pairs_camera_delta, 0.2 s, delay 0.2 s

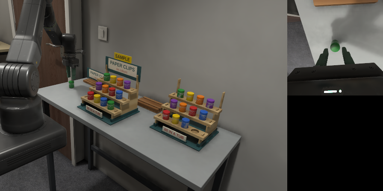R -451 -119 1392, -9 92 38, 77 30 -56, 40. Base. Camera 1358, 9 -92 -38

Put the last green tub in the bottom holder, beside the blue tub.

position x=-2 y=+19 z=+9 grip=+4 | base forward=+0 left=+0 turn_left=+0.0
